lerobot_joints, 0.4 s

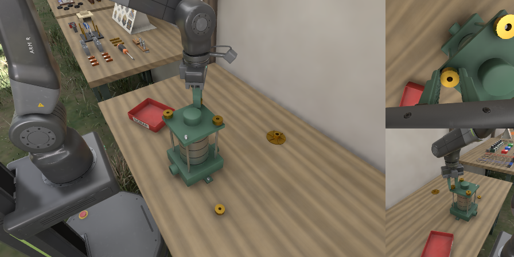R joints 8 23 93 0 63 31, 472 -126 217, 0 0 -100, -63 -78 0, 27. Torso joints 433. Camera 206 -574 604, 34 63 -70, 86 -51 -4
{"j1.pos": 8.2, "j2.pos": 23.4, "j3.pos": 93.4, "j4.pos": -0.2, "j5.pos": 63.1, "j6.pos": 30.9, "grip.pos": 24, "t1.pos": 432.8}

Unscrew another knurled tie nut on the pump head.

{"j1.pos": 8.2, "j2.pos": 23.3, "j3.pos": 93.5, "j4.pos": -0.1, "j5.pos": 63.1, "j6.pos": -24.9, "grip.pos": 0, "t1.pos": 432.8}
